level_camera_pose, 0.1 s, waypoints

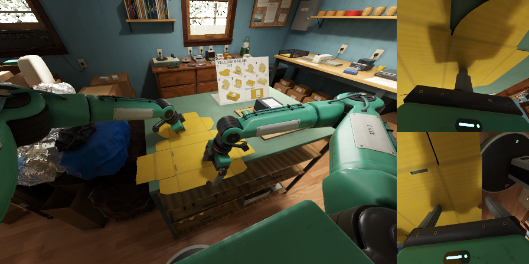R 47 472 304, -24 97 -7, 30 0 -95, 110. L -85 471 563, 29 86 42, -40 -28 87, 0. Base. Head -20 41. Camera 489, 0 66 75, 100 0 0
R512618326476597493530500405110 L479618391529586542460472587000 B500500500 E500500

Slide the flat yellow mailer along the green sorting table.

R512620326476597490531497405110 L479620391529586541460472587000 B500501500
